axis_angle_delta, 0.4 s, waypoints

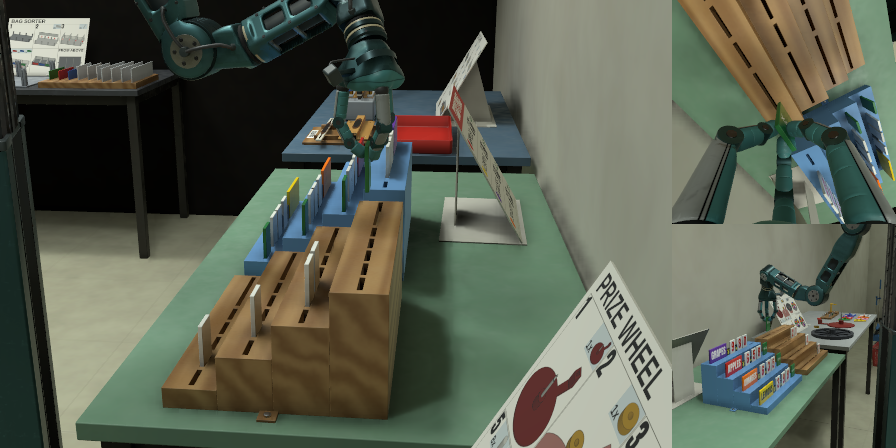R 468 -241 248, 0 -1 -100, -18 98 -1, 9, tips 0 -13 152, 10 6 151, -11 7 152. Base. Camera 143 -1437 519, 21 93 -30, 97 -22 -1

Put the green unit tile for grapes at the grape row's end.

position: 5.3 10.5 -1.2; rotation: 0.98 0.22 -0.01 0.5; gripper: 0.0; thumb: 0.0 0.4 -0.2; index: -0.7 -0.5 -0.3; middle: 0.5 -0.3 -0.3
base: 0.0 0.0 0.0
